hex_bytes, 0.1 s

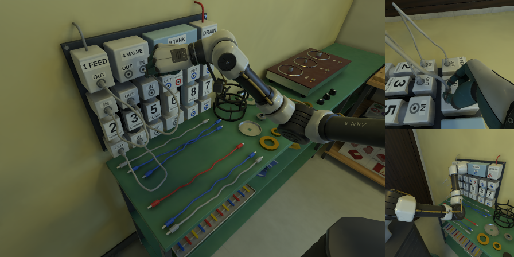R -119 305 574, -66 60 45, -72 -34 -60, 3, tips 14 34 124, 16 57 125, 7 45 63, -10 43 56, -22 42 51. Base. Camera 1481, 1 67 74, 100 -1 0

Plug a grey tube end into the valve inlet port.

800800800800800800FFF7F97BF8207F485182D8008008007F47FE7F5800800800800800800
